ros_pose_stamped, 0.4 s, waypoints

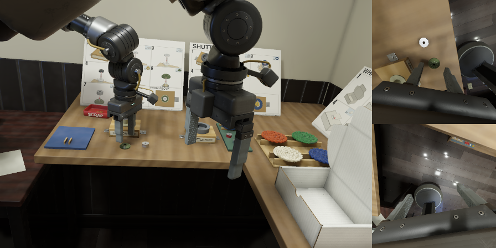R 565 -238 217, 0 0 -100, 0 -100 0, 110. L 597 189 43, 0 0 -100, -86 -51 0, 50. Camera 268 -554 462, 55 73 -41, 82 -56 10
right_pose: {position: {x: 0.5653, y: -0.2383, z: 0.2170}, orientation: {x: -1.000, y: 0.000, z: 0.000, w: 0.000}}
right_gripper: {position: 0.1100}
left_pose: {position: {x: 0.5969, y: 0.1891, z: 0.0434}, orientation: {x: -0.868, y: 0.496, z: -0.002, w: 0.001}}
left_gripper: {position: 0.0502}

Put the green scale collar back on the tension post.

right_pose: {position: {x: 0.5654, y: -0.2383, z: 0.2169}, orientation: {x: -1.000, y: 0.000, z: 0.000, w: 0.000}}
left_pose: {position: {x: 0.5963, y: 0.1900, z: 0.0134}, orientation: {x: -0.868, y: 0.496, z: -0.001, w: 0.000}}
